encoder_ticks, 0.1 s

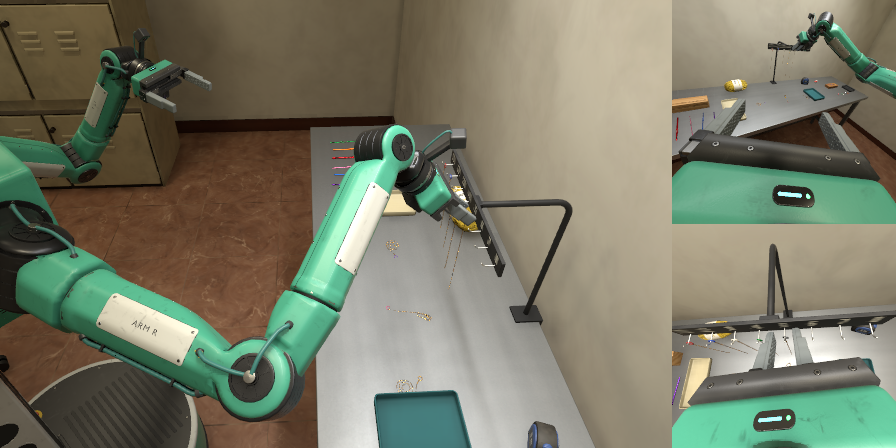R joints 66 74 -39 93 -133 86 45, 636 -664 329, 57 -46 -68, -63 -78 0, 25. L joints 47 20 -22 119 -98 68 -13, 542 8 355, 22 -96 -17, -97 -22 -1, 110. Torso joints 578. Camera 12 -923 865, 56 50 -66, 67 -74 0
2799,2886,1603,3105,540,3026,2563,25,2581,2276,1802,3399,931,2821,1900,110,578

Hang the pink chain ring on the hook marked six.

2801,2886,1603,3109,538,3034,2569,25,2581,2276,1802,3399,931,2821,1900,110,578
